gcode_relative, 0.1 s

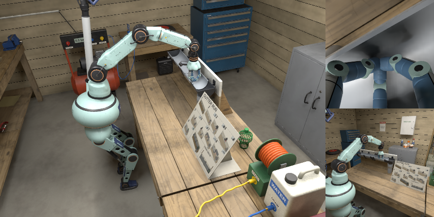R 596 -117 208, 0 0 -100, 87 50 0, 0, tips 0 -6 143, 5 3 143, -5 3 143. Base. Camera 27 -1544 1068, 18 79 -58, 96 -27 -6

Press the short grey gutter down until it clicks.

G91 G1 X-0.4 Y-0.1 Z19.2 A0.0 B0.0 C0.0 S33.3
M100 (base) 0.4 0.1 0.0
